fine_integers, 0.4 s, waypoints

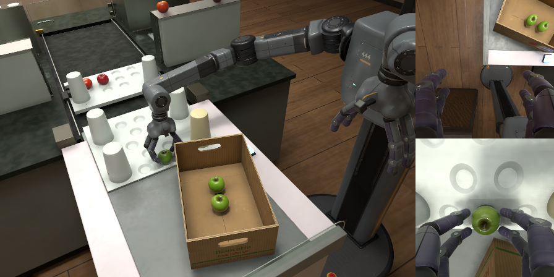R 751 -401 38, 7 8 -99, -100 0 -7, 59, tips 22 -38 176, 22 41 176, -22 39 176, -22 -38 176. L 420 225 423, 0 0 -100, 0 -100 0, 151, tips 22 88 176, 22 -88 176, -22 -88 176, -22 88 176. Camera 1027 564 958, -34 -68 -65, -88 48 -4
75079,-40062,3765,-21513,21431,141,5929,2209,-3780,17612,2211,4069,17627,-2211,3928,17600,-2211,-3817,17568,42018,22540,42341,-31412,0,3,15130,2211,8761,17589,2211,-8767,17586,-2211,-8767,17586,-2211,8768,17585

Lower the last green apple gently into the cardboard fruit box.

75119,-39972,2843,-21504,21414,88,3238,2210,-2973,17519,2211,3129,17631,-2211,3080,17603,-2211,-2963,17569,41998,22548,42344,-31416,7,3,15130,2211,8762,17588,2211,-8770,17584,-2211,-8770,17584,-2211,8770,17584
